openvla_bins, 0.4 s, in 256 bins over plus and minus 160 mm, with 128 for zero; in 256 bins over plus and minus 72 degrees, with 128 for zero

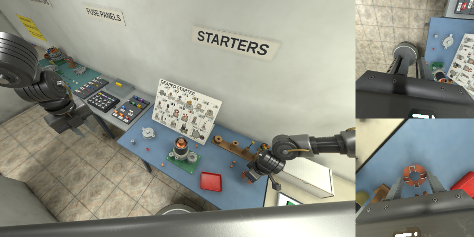R 373 301 698, 0 62 78, -81 45 -36, 61. L -342 49 499, 0 62 78, 65 -59 47, 26. Base. Camera 776, 0 -63 -78

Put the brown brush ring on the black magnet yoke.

68 85 108 127 122 122 133 128 128 128 128 128 128 59 128 128 128
